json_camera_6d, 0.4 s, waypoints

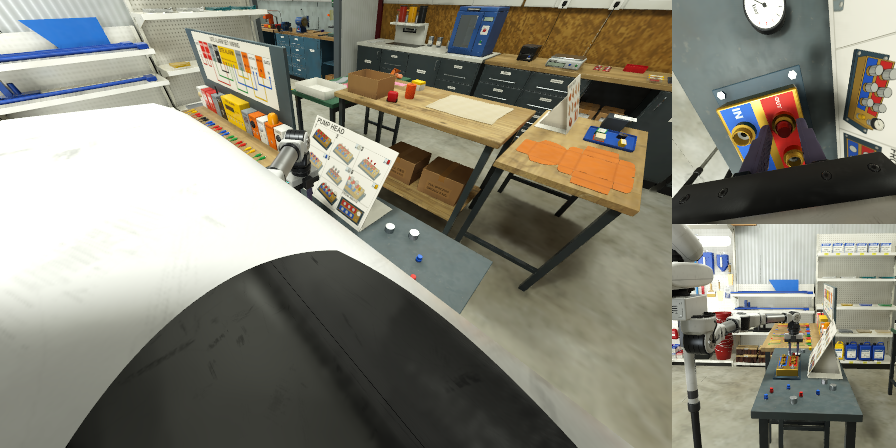R -115 -89 826, 0 69 72, 74 -49 46, 34. Base. Head 48 46. Camera 612, 0 -70 -72
{"arm": {"position": [-0.115, -0.089, 0.826], "rotation": [-0.669, -0.536, 0.515, 0.743, -0.486, 0.460], "gripper": 0.034}, "base": [0.000, 0.000, 0.000], "head": [0.842, 0.797]}

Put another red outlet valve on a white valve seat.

{"arm": {"position": [-0.112, -0.097, 0.812], "rotation": [-0.669, -0.536, 0.515, 0.743, -0.487, 0.459], "gripper": 0.034}, "base": [0.000, 0.000, 0.000], "head": [0.841, 0.797]}
